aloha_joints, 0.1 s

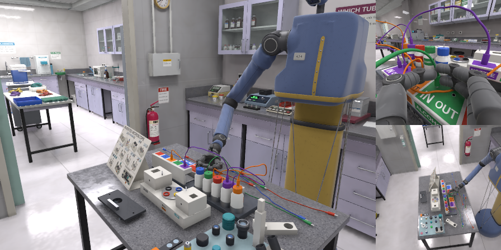R joints -13 41 -25 100 9 14 124, 680 -281 95, 89 46 -5, 46 -89 -5, 0, tips 0 -14 158, 15 3 160, -15 13 161. Torso joints 918. Base. Camera 1669 499 690, -71 -65 -27, -68 74 -1
[-0.223, 0.715, -0.445, 1.744, 0.155, 0.249, 2.173, 0.00, 0.000, -0.014, 0.158, 0.015, 0.003, 0.160, -0.015, 0.013, 0.161, 0.918, 0.000, 0.000, 0.000]

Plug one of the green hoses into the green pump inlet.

[-0.221, 0.709, -0.448, 1.725, 0.155, 0.262, 2.166, 0.00, 0.000, -0.002, 0.151, 0.015, -0.007, 0.154, -0.015, 0.001, 0.154, 0.918, 0.000, 0.000, 0.000]
